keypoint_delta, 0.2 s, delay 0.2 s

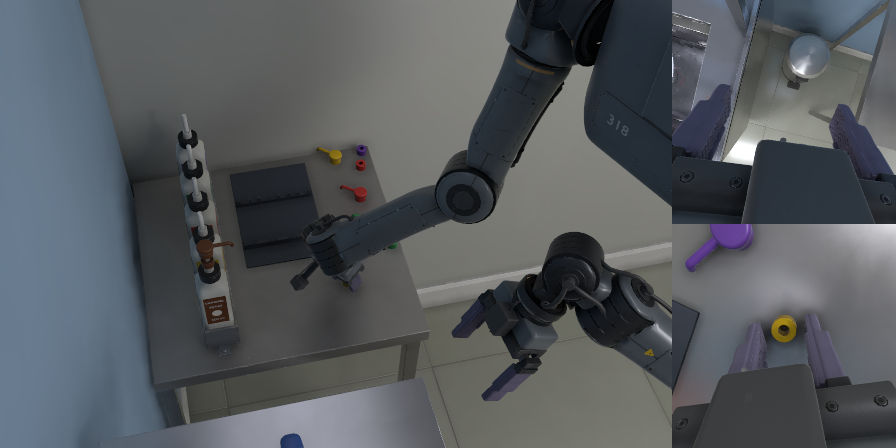R 25 1460 1025, 20 95 22, 75 0 -66, 38. L 202 1059 603, -47 87 -16, -31 0 95, 94. Base. Camera 2243, 0 78 62, 100 0 0

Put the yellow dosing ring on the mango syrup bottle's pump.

R501504501527501475471501525 L500500500 B500500500
